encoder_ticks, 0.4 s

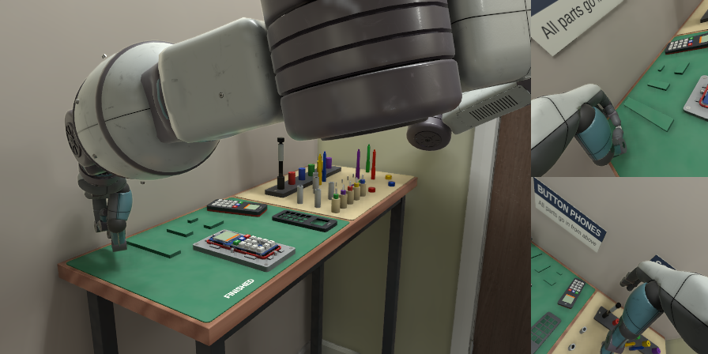R joints 84 24 -35 118 33 -115 47, 711 -82 1058, 0 0 -100, 100 0 0, 119, tips 21 -14 152, 30 130 154, 6 130 155. L joints 109 59 -94 82 94 -40 -12, 846 390 828, 0 0 -100, -85 52 0, 0, tips 24 -44 134, 27 -71 136, 9 -55 79. Torso joints 407. Camera 253 901 1146, 47 -84 -25, -87 -49 -1
3003,2326,1646,3396,2426,736,2582,119,21,-14,152,30,130,154,6,130,155,3291,2721,977,2979,3115,1596,1909,0,24,-44,134,27,-71,136,9,-55,79,407

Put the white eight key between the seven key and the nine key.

3003,2326,1646,3395,2426,736,2582,119,21,-14,152,30,130,154,6,130,155,3277,2767,1010,3086,3230,1531,1674,0,25,-50,130,27,-66,134,9,-55,79,407
